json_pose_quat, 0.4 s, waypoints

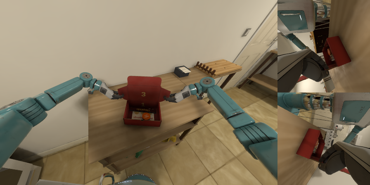R 561 -145 141, 52 63 -57, -77 64 0, 4, tips 15 39 123, 21 53 125, 4 62 124. L 558 166 139, 53 -62 -57, 76 65 0, 3, tips 15 -40 123, 21 -53 125, 4 -62 124. Base. Camera 127 7 582, 72 6 -69, 8 -100 0
{"right": {"position": [0.561, -0.145, 0.141], "rotation": [0.418, -0.378, 0.802, 0.198], "gripper": 0.004, "thumb": [0.015, 0.039, 0.123], "index": [0.021, 0.053, 0.125], "middle": [0.004, 0.062, 0.124]}, "left": {"position": [0.558, 0.166, 0.139], "rotation": [0.420, 0.372, 0.805, -0.193], "gripper": 0.003, "thumb": [0.015, -0.040, 0.123], "index": [0.021, -0.053, 0.125], "middle": [0.004, -0.062, 0.124]}, "base": [0.000, 0.000, 0.000]}

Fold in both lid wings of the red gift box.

{"right": {"position": [0.561, -0.146, 0.141], "rotation": [0.419, -0.378, 0.802, 0.197], "gripper": 0.000, "thumb": [0.017, 0.052, 0.118], "index": [0.020, 0.040, 0.120], "middle": [0.004, 0.056, 0.122]}, "left": {"position": [0.558, 0.166, 0.140], "rotation": [0.421, 0.371, 0.805, -0.192], "gripper": 0.000, "thumb": [0.017, -0.058, 0.115], "index": [0.020, -0.037, 0.118], "middle": [0.004, -0.055, 0.122]}}
